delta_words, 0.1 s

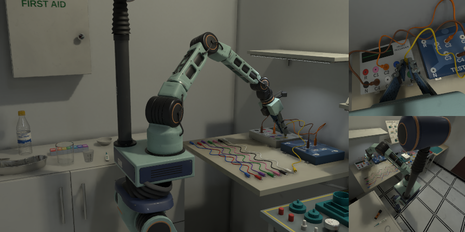R 530 473 1721, 50 84 21, 41 -2 -91, 10. Base. Camera 555, 0 23 97, 100 0 0

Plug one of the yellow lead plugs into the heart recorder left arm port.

R left 1 down 12 near 1 tipaway 0 close 10
